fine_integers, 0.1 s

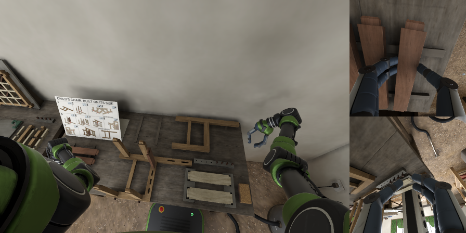R 536 -402 964, -47 23 -86, -53 -85 6, 18, tips 0 -18 146, 12 17 146, -12 17 146. L 259 652 834, 0 0 -100, -100 -2 0, 36, tips 0 26 144, 12 -26 147, -12 -27 147. Base. Head 8 55. Camera 106 11 1770, 56 8 -82, 14 -99 0
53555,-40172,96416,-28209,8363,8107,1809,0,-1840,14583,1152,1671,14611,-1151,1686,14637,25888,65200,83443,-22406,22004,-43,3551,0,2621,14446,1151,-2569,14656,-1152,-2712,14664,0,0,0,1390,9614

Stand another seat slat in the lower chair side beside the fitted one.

53512,-40196,96418,-28206,8358,8090,1836,0,-1781,14583,1151,1681,14606,-1152,1640,14631,25895,65135,84965,-22415,21998,-30,2052,0,-426,13125,1152,-59,13762,-1151,-110,13766,19,9,2,1387,9614
